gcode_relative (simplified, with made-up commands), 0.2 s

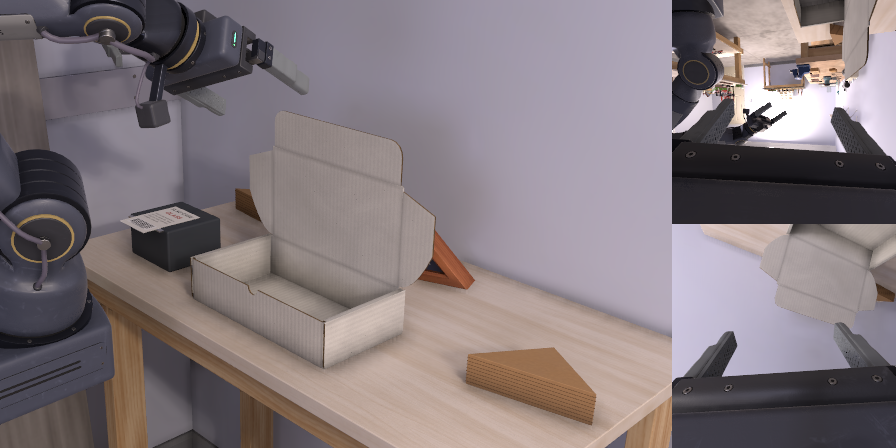R 244 -383 390, 85 3 -53, -23 92 -33, 110. L 401 33 369, -26 -88 -41, 94 -32 11, 110. Base. Camera -414 -1124 598, 69 64 -35, 69 -73 2

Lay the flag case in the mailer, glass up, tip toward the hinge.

T1 G91 G1 X-1.4 Y3.4 Z1.2 A-0.1 B0.0 C0.0 S110.0
T2 G91 G1 X-1.3 Y3.4 Z0.3 A-0.1 B0.0 C0.0 S110.0
M100 (base) 4.4 -10.4 -1.7
